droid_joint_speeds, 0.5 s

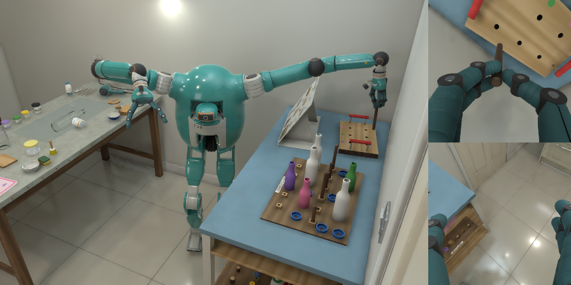R joints 115 88 -74 119 -95 60 -46, 528 -199 351, 72 27 -64, 35 -94 1, 126, tips 0 -75 146, 12 74 147, -12 74 147. L joints 105 126 -93 39 -87 98 133, 81 848 253, 0 13 -99, -95 -31 -4, 2, tips 0 10 145, 12 -6 146, -12 -12 146. Torso joints 466. Base. Camera 1807 198 1037, -85 -8 -51, -9 100 -1

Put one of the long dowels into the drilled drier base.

[0.02, 0.01, 0.01, 0.04, -0.01, 0.02, 0.04, 0.00, 0.000, 0.000, 0.000, 0.000, 0.000, 0.000, 0.000, 0.000, 0.000, 0.01, -0.01, -0.03, -0.06, 0.01, -0.01, -0.05, 1.00, 0.000, 0.000, 0.000, 0.000, 0.000, 0.000, 0.000, 0.000, 0.000, 0.000, -0.014, 0.009, -0.028]
